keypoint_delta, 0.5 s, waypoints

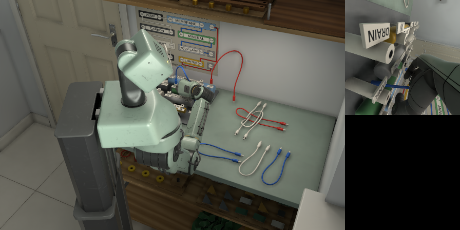R 52 1155 1563, 31 46 83, -94 0 35, 27, tips 22 24 130, 22 89 130, 8 53 90, -13 49 79. Base. Camera 1249, -3 65 76, 100 4 0

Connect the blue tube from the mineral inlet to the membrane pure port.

R471492501540511460543511484t500499499i500501500m500499499r500500500
